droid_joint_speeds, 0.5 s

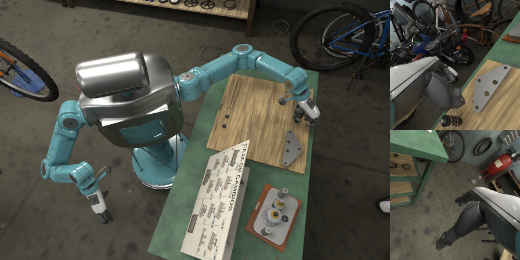R joints 31 42 -22 144 31 -107 47, 425 -226 17, -10 0 -100, 100 0 -10, 96, tips 15 -12 123, 21 106 124, 4 106 125. L joints 118 117 -86 101 75 -70 23, 351 675 147, 5 -3 -100, -78 -63 -2, 11, tips 17 -29 106, 18 -66 108, 7 -44 74. Torso joints 168. Base. Camera 741 138 1026, -49 8 -87, 26 96 -6

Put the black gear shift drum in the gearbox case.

[0.00, 0.00, 0.00, 0.00, 0.00, 0.00, 0.00, 0.00, 0.000, 0.000, 0.000, 0.000, 0.000, 0.000, 0.000, 0.000, 0.000, -0.05, 0.21, 0.06, -0.29, 0.07, 0.07, -0.41, 0.89, 0.000, 0.000, 0.000, 0.000, 0.000, 0.000, 0.000, 0.000, 0.000, 0.001, 0.000, 0.000, 0.000]
